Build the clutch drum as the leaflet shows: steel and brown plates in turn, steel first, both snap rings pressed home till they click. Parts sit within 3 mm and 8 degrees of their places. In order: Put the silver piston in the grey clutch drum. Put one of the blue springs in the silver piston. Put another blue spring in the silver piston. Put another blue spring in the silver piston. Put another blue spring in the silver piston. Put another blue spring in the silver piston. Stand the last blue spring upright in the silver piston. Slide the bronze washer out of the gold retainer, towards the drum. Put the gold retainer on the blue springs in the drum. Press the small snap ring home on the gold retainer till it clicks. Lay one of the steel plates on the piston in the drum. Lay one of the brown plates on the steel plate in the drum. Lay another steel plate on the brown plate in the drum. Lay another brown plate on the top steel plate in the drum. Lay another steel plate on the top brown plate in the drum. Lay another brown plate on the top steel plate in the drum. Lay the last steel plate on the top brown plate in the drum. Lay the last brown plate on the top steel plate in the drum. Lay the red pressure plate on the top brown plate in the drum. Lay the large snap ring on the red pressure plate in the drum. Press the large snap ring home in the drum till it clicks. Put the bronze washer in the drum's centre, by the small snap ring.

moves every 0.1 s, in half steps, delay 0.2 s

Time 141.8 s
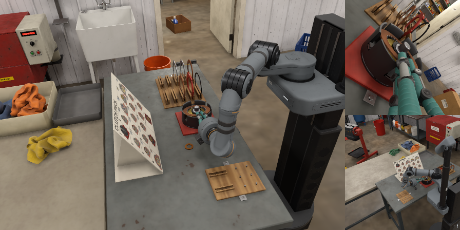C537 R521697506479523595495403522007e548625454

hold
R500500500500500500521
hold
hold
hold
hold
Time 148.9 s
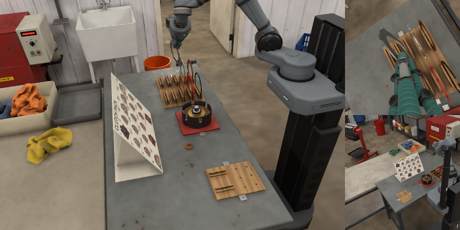C537 R498649598486580559591487540007e561569553

R532508374537464466500e488506414
R532520374537464464500
R532526374538464462500
R530534375538468458500
R529538377538470458500
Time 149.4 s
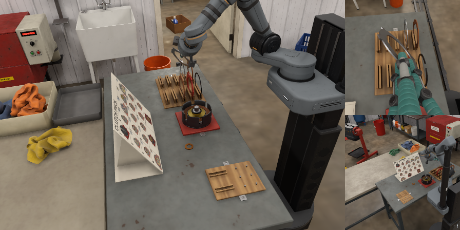C537 R506649564483561577564448556007e562568530

R529542379536474458500
R531546382536476460500
R530552384534480462500
R529558388531484465500
R526568393526488468500
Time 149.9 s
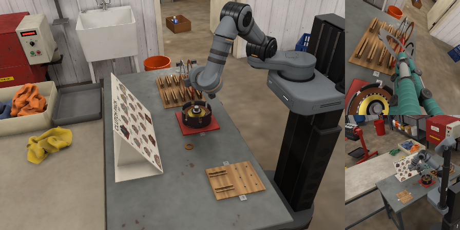C537 R514661531481538590523412542007e551582493

R524576407522490472500
R516576438514492480500
R508570469506496491500
R502544490501498496500
R498518498
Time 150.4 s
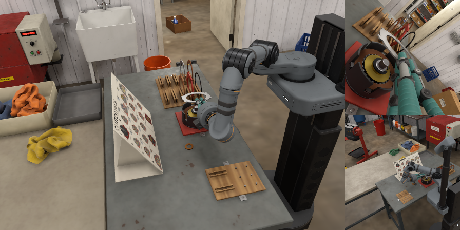C537 R521680507480522595496403522007e550609460

hold
hold
hold
R500512502
R502526502502500500500
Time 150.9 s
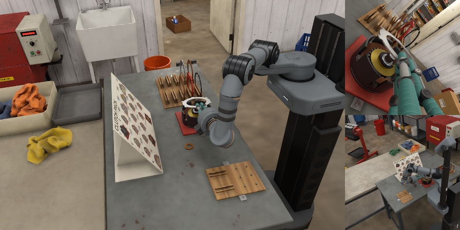C537 R521684506479523595495403523007e549614457

R500530500
R500526498
R500522500
R500522502
R500524500
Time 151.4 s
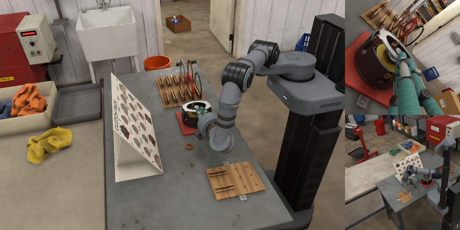C537 R521691506480522595495403522007e549620456

R500522498
R500512500
R500504500
hold
hold
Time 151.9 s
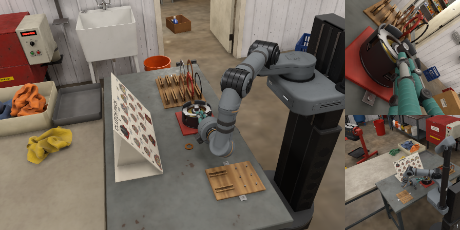C537 R521696506479522595495403522007e548625455

R500500500502500500520
hold
hold
hold
hold
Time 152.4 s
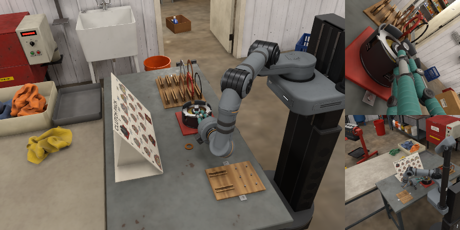C537 R521696506479522595495402522019e548625455

hold
R501500494
R503500482
R506498471
R507498463
R506478467495500505500
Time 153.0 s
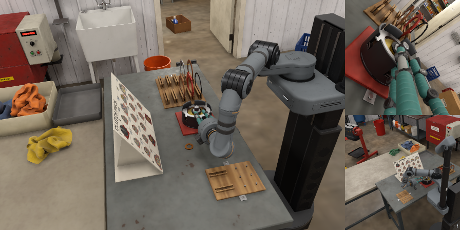C537 R521696505480522595495402521027e549626454

R504442480487504516500
R497422514474510530500e510392557
R488424555461518544500
R477440587453526554500
R473462601450534558500
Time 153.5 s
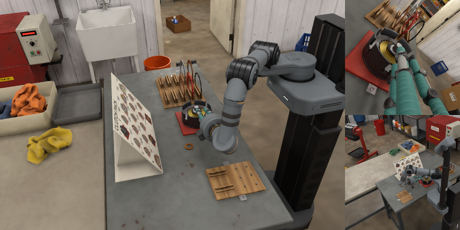C537 R522685499479530593508406532027e552613456

R473480601448542557500
R473490601447546555500
R474496603450550552500
R474500607450554548500
R472502607451556542500
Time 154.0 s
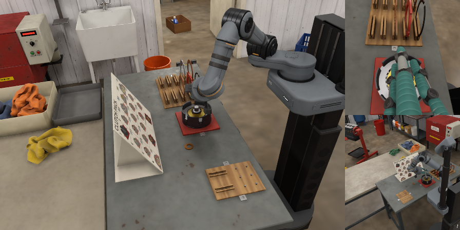C537 R515676525483562577564448556027e553585496

R469504608457554535500
R473504601467542526500
R477504581479526516500
R486502552490514508500
R494500523
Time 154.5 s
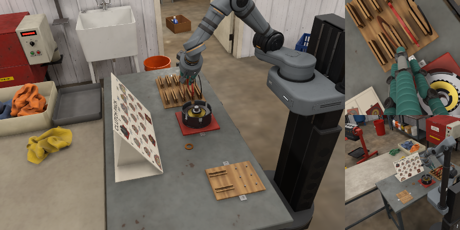C537 R507676554489584552596496527027e557576532

R497500506500500500500
hold
hold
hold
R497514506
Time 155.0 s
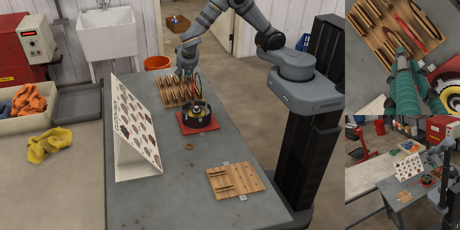C537 R505676561489586549598501521027e558576538

R495528513
R494536519
R494534519
R495528515
R498520512
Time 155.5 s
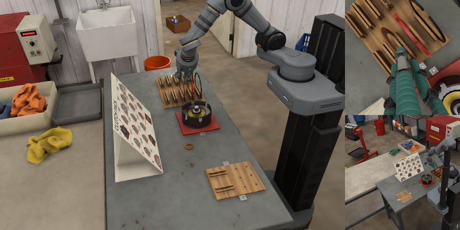C537 R504681564489586549598500521027e555579539

R499510506
hold
hold
R500500498500500500473
hold
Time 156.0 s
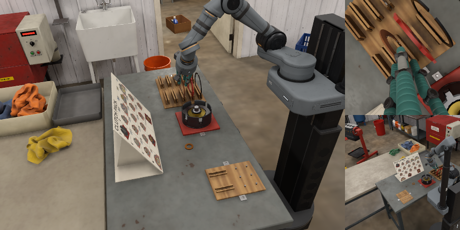C537 R504686567489586549598501521027e553581540

R500500500
hold
hold
hold
hold
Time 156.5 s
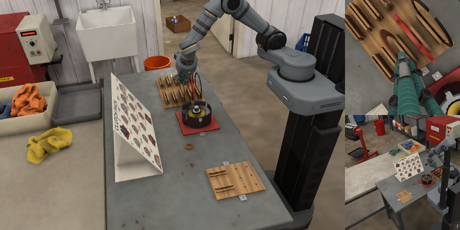C537 R504686566489586549598501521009e553581540

hold
hold
hold
R500488500
R500474500
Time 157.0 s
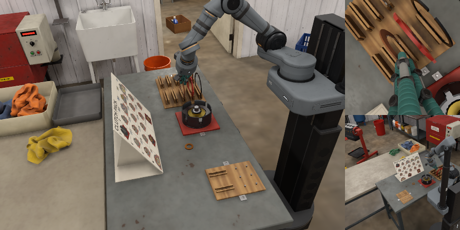C537 R504686567489586549598501521007e553581540

R500452500
R501436494
R511434463
R520446428504496499500
R526472405519478487500
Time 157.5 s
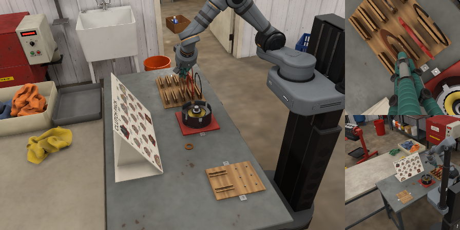C537 R504675565489587549598501521007e557576541

R530494396535458474500e490514402
R527506401546444464500
R523508411551442459500
R521510421552444453500
R520512424553448447500
